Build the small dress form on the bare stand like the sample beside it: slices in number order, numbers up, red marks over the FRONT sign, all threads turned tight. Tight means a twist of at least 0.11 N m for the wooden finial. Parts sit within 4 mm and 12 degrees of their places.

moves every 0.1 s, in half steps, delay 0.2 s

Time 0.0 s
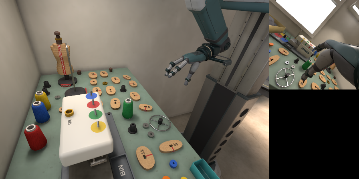C533 R551563372459588478418453466096t515488623i521606624m504606625e538467370

hold
Rm500498500
Ri498500500m500481499
Ri496500500m500456485
Ri495500500m501444462
Ri496500500m502456456
Rm502480467
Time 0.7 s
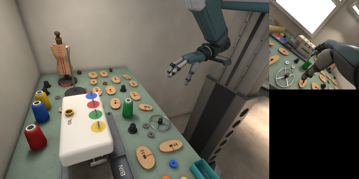C533 R551563372459588478418453466087t515488623i519605624m504575619e538467370

Rm501495485
Rm501498493
Rm500500495
R500504500m500500496
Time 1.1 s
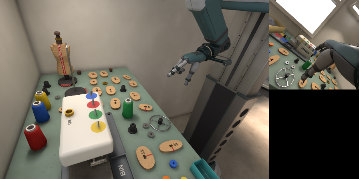C533 R551563372459588478418453466072t515488623i516605624m506544579e538467370

R500516500e500516500
R500530500e500530500
R500542500e500542500
R500552500e502552500
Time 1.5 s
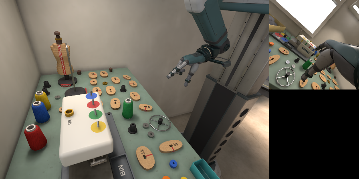C533 R552565372459588478418453466072t515488623i516605624m506544574e538468370

R500550500e500550500
R500546500e500546500
R500544500e500544500
R500542500e500542500
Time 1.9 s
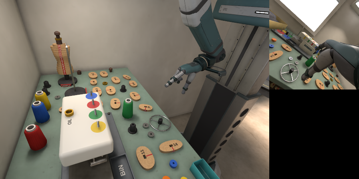C533 R551575372459588478418453466072t515488623i516605624m506544574e538478370

R500542500e500542500
R500542500e500542500
R500540500e500540500
R500536500e500538500
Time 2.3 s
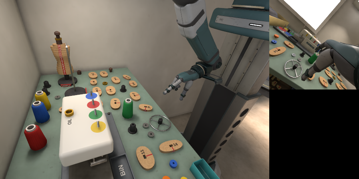C533 R552585372459588478418453466072t515488623i516605624m506544574e538487370

R500528500e498530500
R500516500
hold
hold
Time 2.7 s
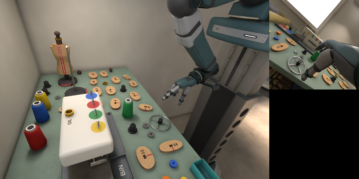C533 R551592372459588478418453466072t515488623i516605624m506544574e538495370

hold
R500500500
R498500500t500503501i500494501
R476504502498506498500t500512501i500483501
R448508504496512496500
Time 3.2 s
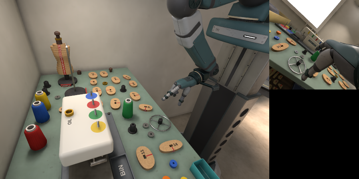C533 R551592372459588478418453466072t515488623i516605624m506544574e538495370

R413506509497518494500t500513500i500487500
R388500517495524492500t500511500i500487500
R376492524495526490500t500513500i500486500
R373484530493526489500t500514500
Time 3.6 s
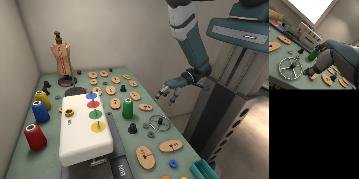C533 R538593373460589480414456476049t515502624i516587625m506544574e535489375

R373482534493526487500t500512500i500495500
R371486533493524485500t500501500
R371492531491522483500t500508499i500489498m500500498
R369500527490522481500t500503500i500499500m500499500
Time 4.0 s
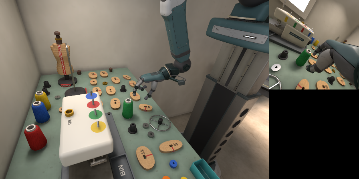C533 R512590379464592482407462495028t515516624i516575625m506544574e532471387

R370508523488520481500m500500501
R370514519488520481500m500500501
R370516517488518481500
R368516513488518481500
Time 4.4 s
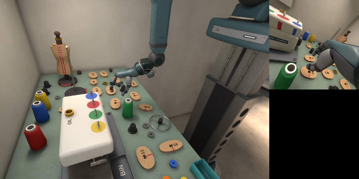C533 R485591384473594479404475512024t515519624i516573625m506543574e532461395

R370520513488520481500
R374522514486520481500
R399530512489518483500
R429536510493512487500
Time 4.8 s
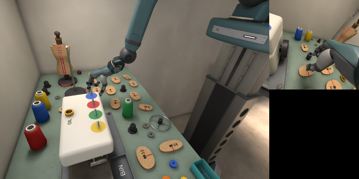C533 R457595386483595473404491527025t515519624i516574625m506544574e531467399

R463528507497508494500
R488514505
hold
hold
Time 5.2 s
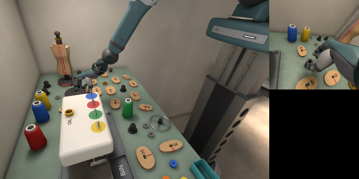C533 R444600388489594469406500535025t515519624i516574625m506544574e529479400

R500522498500500500500
R498542496t500506500i500496500
R500548498
R500538500
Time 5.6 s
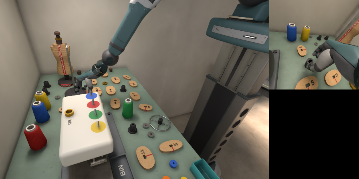C533 R444603388489594469406500535024t515519624i516574625m506544574e529481400

R500522500t500504500i500496500
R500508500t500504500
Ri499496500
Rt499504500i499496500
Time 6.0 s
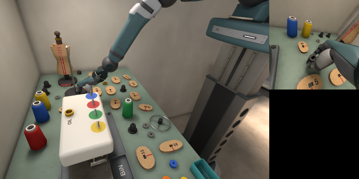C533 R444610387489594469406500535016t515526624i516569625m506543574e530490400

Rt500501500i500499500
Rt500505499i501496499m500500499
R500500500498502502500t501506498i501495498m500500497
R502502502490510505500t501508498i501493498
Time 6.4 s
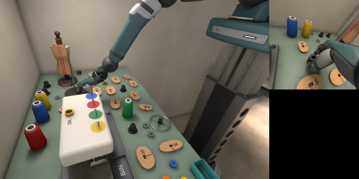C533 R444610387489594469406500535013t515527625i515568626m506543574e530490400

R504504502481520508500m500500497
R506506504475526512500m500500497
R504504504473528514500t500506499m500500497
R504504502475524514500m500500497
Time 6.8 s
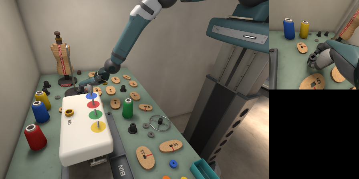C533 R444610387481590462410500544012t515529624i516567625m506544571e530490401

R504502502479520514500
R504494502487512509500m500500497
R500478502494506503500
R496450504496504502500
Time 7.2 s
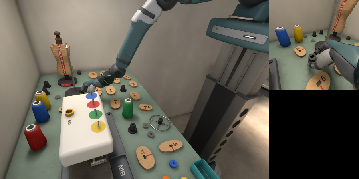C533 R445610388465580452418500558012t515529624i516567625m506544567e530493401

R495424510496506504500m500501498
R491396515491508507500
R488380519489512511500
R484374521487512513500
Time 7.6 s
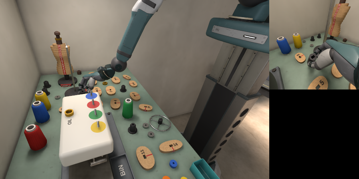C533 R444598389462578450421500561012t515528624i516567625m506544565e529484402

R482372521487512513500
R478374518491510513500
R474376522495506512500
R464380527501504506500
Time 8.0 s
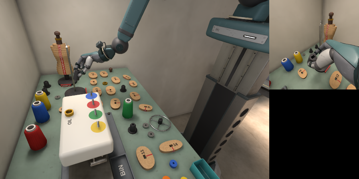C533 R440571394450569447427498568013t515528624i516567625m506545564e531463404

R451382534508502499500
R442392547517496485500
R441402561524492476500
R457420563525492470500
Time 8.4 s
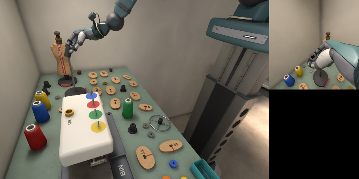C533 R431546400448569450428495569013t515528624i516567625m506545564e536447407

R474438552518492471500
R489466531511494483500
R497488512t501507498i500494499
hold
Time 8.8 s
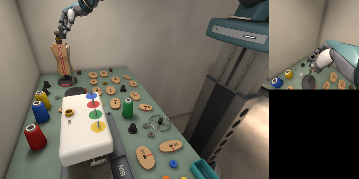C533 R424531412465584459423500564013t515528624i516567625m506545564e540440411

hold
hold
hold
R502502500
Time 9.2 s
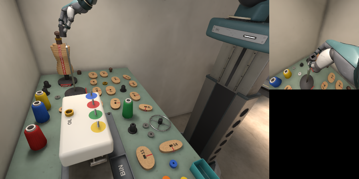C533 R424531413466585460423500564012t515529624i515568625m506545564e540440412

hold
hold
hold
R508516499498502502500
R514532495498502506500
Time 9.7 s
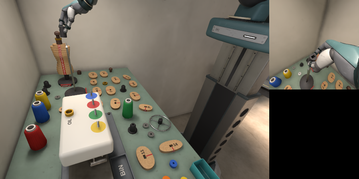C533 R424531413466585460423500564012t515529624i515568625m506545564e540440412

R512534495
R506528499
R502524500
R500522500
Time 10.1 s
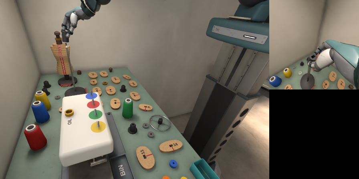C533 R426537412464584459423498564012t515529624i515568625m506545564e539441412

R500522500
R500524500
R500524500
R500526498
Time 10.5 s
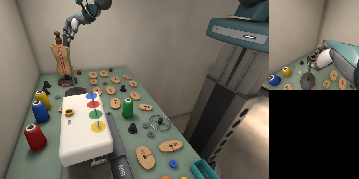C533 R426542412464584459423498564012t515529624i515568625m506545564e538444412

R500528498t499505499
R498528498
R500532498
R500536498
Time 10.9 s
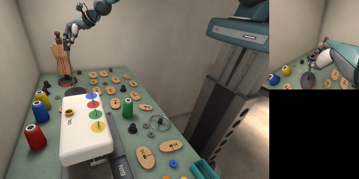C533 R426547412464584459423498564012t516529624i515568625m506545564e536448412

R500546498
R500558500
R500580500500500502500
R502598500i501492498
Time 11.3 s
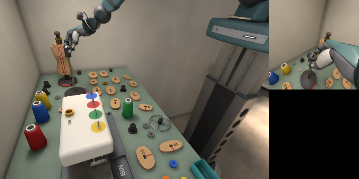C533 R426555411464584459423499564012t515529624i515568625m506545564e534453412

R502608500
R502610500
R502610502
R502608502
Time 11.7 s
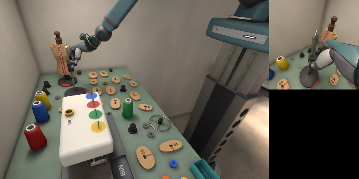C533 R425576411464584459423498564012t515529624i515567625m506545564e530469412

R502602502
R502588500
R502564500
R502538502t500504499i501495499
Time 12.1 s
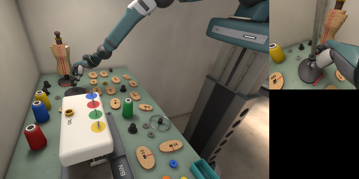C533 R425598411464584459423498564012t515529624i515567625m506545564e530491412

R502516502t500501500i500498500
Rt500499500i500501500
Rt500497500i500503500
R500502500t500495500i500505500
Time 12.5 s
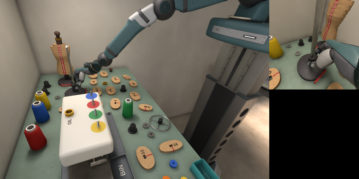C533 R426605411463584459423498564013t515528624i515568625m506545564e532502412

hold
Rt500495500i500502500m500499503
Rm500499506
Rm500500506
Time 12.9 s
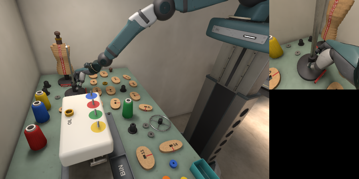C533 R426605411463584459423498564020t515524624i515573625m506545564e532502412

Rm500500506
Rt500499500m500500505
hold
hold
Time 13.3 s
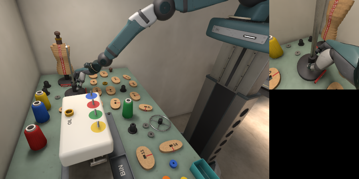C533 R426605411463584459423498564022t515522624i515573625m506544571e532502412

hold
hold
R498498500
hold
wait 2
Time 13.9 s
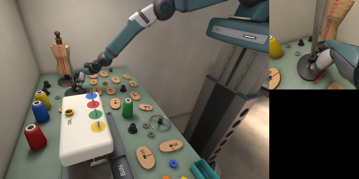C533 R425605411463583459423498564022t515521624i515573625m506543574e532502412

R509482511500502500500
R518464528500504500500t500494500i500506500
R529452559498510502500t500482500i500518500
R539456586498516502500t500471500i500529500
R544464604498520504500t500475499i500526498
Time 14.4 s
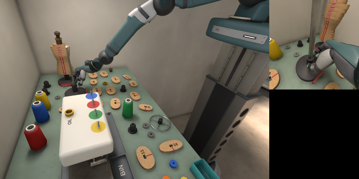C533 R427601414463583460424498565023t515520624i515574625m506543574e531496413

R545476614498522504500t500484499
R548490618496524504500t500493499
R550502619498524502500i500503499
R551520617498522500500
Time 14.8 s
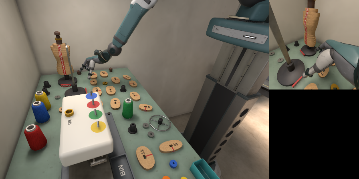C533 R436594434455582464434497575065t515492624i515601625m506544574e531482423

R547532616498522500500
R547546612498522500500
R543552606498520500500
R535556581498516500500
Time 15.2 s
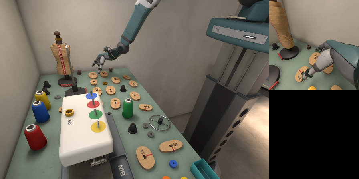C533 R446597458449580470447498585069t515489623i515602625m506544574e534482435

R523550556498512500500
R514532529
hold
hold
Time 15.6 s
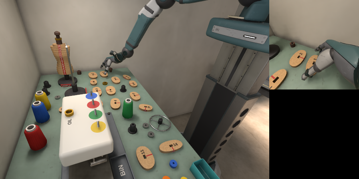C533 R453608475446580474458500591069t515489623i515602625m506544574e539493443

hold
hold
hold
R500512500
R500524500t500508501i500495500
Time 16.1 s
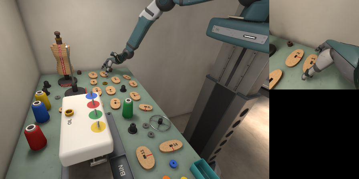C533 R454609477445580475458500591069t515489623i515602625m506544574e539495444

R500528500
R500522500t500507501i500497500
R500512500i500503499
R502508500t499505501i500503499m500500499
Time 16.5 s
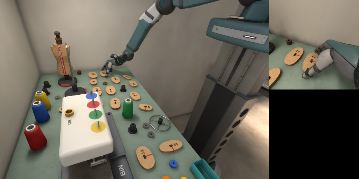C533 R454613477446580475458500591060t515495624i515596627m506544574e540499443

Rm500500497
hold
Rm500500497
Rm500500497
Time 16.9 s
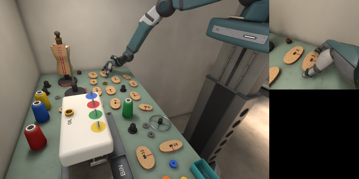C533 R454614477445580475458500591061t516494624i516596626m506544572e540501443

R502498500
R508476505500502500500
R519450510500504502500
R549434520500508502500i500501500
R580432529502510502500t500502500
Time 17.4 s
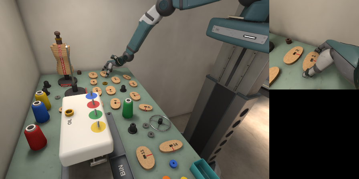C533 R454613477445580475459500591060t515495624i515596627m506544569e540499444

R598440534502512500500t500502499i500504498m500500506
R568466524500510500500i500502499
R527490508t500503500i500501499
Rt500505500i500502499
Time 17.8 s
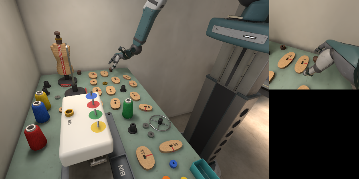C533 R469599483442579480465498594055t515500625i515596627m506543570e541479450

R498500500t500506500
Rt500504500i500504498
Rt500504500i500509498
Rt500504500
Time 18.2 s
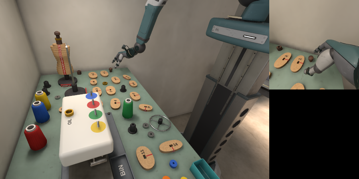C533 R472598484442579481467499594049t515505624i515593627m506544575e542477451

Rt500504500
Rt500504500
Rt500504500
hold
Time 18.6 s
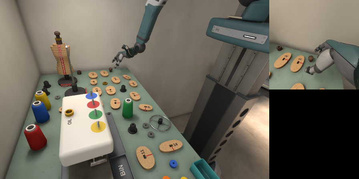C533 R472598484442579481467499594048t515509624i515600625m506544575e542477451

Rt500503500
Rt500503500
hold
Rt500502500
Rt501500500i500498501m500500499
Rt500501500i500496501m500500497
Rt500502500i500497500m499500500
Ri500497500m500500501
R504496500502498498500t500492500i500492499
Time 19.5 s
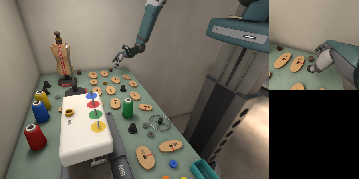C533 R472598484442579481467499594042t515515624i515599626m506544574e542477451

R518474503511490491500t500492500i500497500
R534448507522482482500t500496500m500500498
R551418508532470473500t500496500i500497500m499500500
R565400509539462465500i500497500m499500500
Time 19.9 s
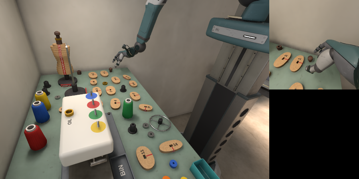C533 R474596484445581482464497593042t515511625i516592626m506544574e543474451

R569392512543458459500m500500501
R569394512541456459500i500497500
R559410509533462465500t500503500m501500499
R546432506524470474500m500500497
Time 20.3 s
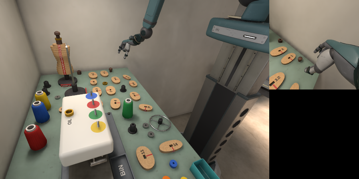C533 R487577487468595495440484579045t515507625i516590626m506544574e549451451

R526464504513482485500t500504500i500498500
Rt500498500i500501500m500500501
R500500502500500498500i500499500
hold
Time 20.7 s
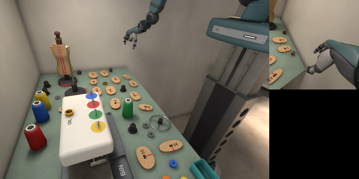C533 R498563489487599508422484561041t515510625i516587626m506544572e557435449

R500498500500500500500
B503500506
B509500517
B516500530
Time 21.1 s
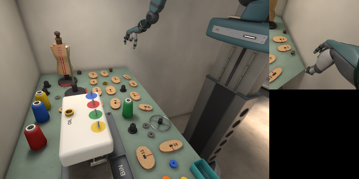C533 R498563489487599508422485561043t515507625i516587626m506544574e558435449

R496502496 B522501542
B527501552
R500500498 B532502561
R500500498 B536502568
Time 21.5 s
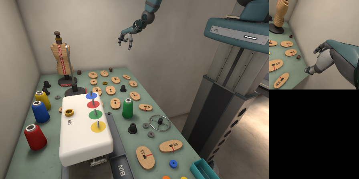C533 R487563476487599507418485555043t515507625i516587626m506544574e550435441

B539503574
R498500498 B541503577
B543503579
B542503578
